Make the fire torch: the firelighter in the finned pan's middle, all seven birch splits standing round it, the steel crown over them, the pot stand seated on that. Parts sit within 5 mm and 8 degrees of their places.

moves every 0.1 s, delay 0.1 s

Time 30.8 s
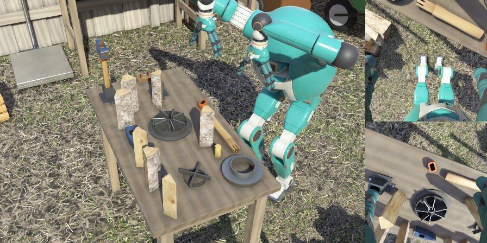C540 R521717640500600500573500432126t500425646i512574647m488574647e496674708 L568719581500600500427500568126t500575645i512426647m488426647e633675547

hold
R500497500e498502498 L500497500e498502498
R501491500e495504495 L500491501e495504497
R501483500e493502493 L500483501e493502497
R500476501499500500500e494497492 L500476500499500501500e493497498
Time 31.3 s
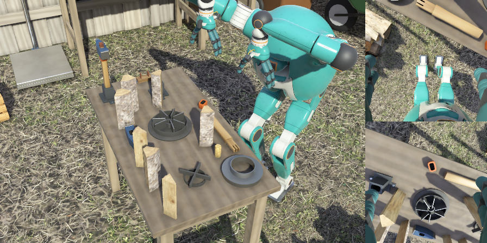C540 R521714640500600500573500432126t500425646i512574647m488574647e495675707 L568716581500600500427500568126t500575645i512426647m488426647e632676546

R500473501e496492493 L501472500e495491500
R501475500e498488494 L501474501e496487502
R501478500500500501500e499486495 L500478501e498486502
R500477500e500485496 L500478500e499484503
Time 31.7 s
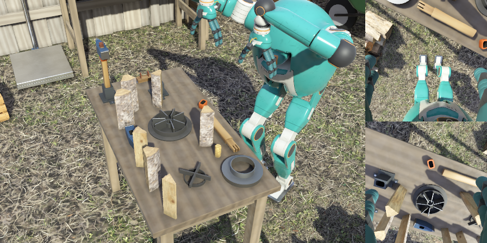C540 R521703640499600499573500432126t500425646i512574647m488574647e493672704 L569704582499600499427500568126t500575645i512426647m488426647e630672546

R500478500e501485498 L500479500e500483504
R500482500e501488498 L500482500e500486504
R500486500e500492497 L500486500e500490503
R499487499500500499500e501492498 L499486499e501489504
